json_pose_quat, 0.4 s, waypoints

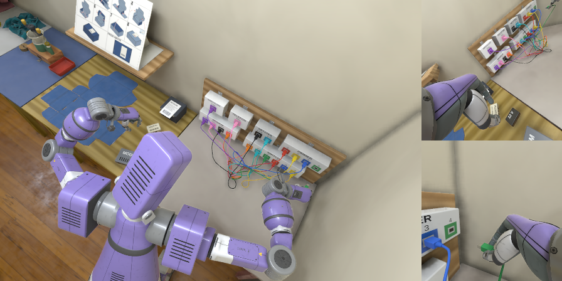R 458 -629 202, 53 -40 -75, -21 -92 34, 4, tips 19 33 125, 16 60 125, 7 44 64, -10 43 57. L 459 220 264, 0 -1 -100, -82 57 -1, 15, tips 15 -25 124, 15 -68 125, 6 -43 75, -10 -40 67. Base. Camera -66 -218 1251, 51 7 -86, 30 -95 10
{"right": {"position": [0.458, -0.629, 0.202], "rotation": [0.198, 0.933, -0.051, 0.295], "gripper": 0.004, "thumb": [0.019, 0.033, 0.125], "index": [0.016, 0.060, 0.125], "middle": [0.007, 0.044, 0.064], "ring": [-0.010, 0.043, 0.057]}, "left": {"position": [0.459, 0.220, 0.264], "rotation": [0.001, 0.462, -0.887, 0.003], "gripper": 0.015, "thumb": [0.015, -0.025, 0.124], "index": [0.015, -0.068, 0.125], "middle": [0.006, -0.043, 0.075], "ring": [-0.010, -0.040, 0.067]}, "base": [0.000, 0.000, 0.000]}

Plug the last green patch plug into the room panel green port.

{"right": {"position": [0.467, -0.671, 0.240], "rotation": [0.236, 0.926, -0.058, 0.288], "gripper": 0.000, "thumb": [0.017, 0.040, 0.122], "index": [0.017, 0.054, 0.123], "middle": [0.007, 0.044, 0.065]}, "left": {"gripper": 0.016, "thumb": [0.015, -0.025, 0.125], "index": [0.016, -0.068, 0.126], "middle": [0.006, -0.043, 0.074]}}
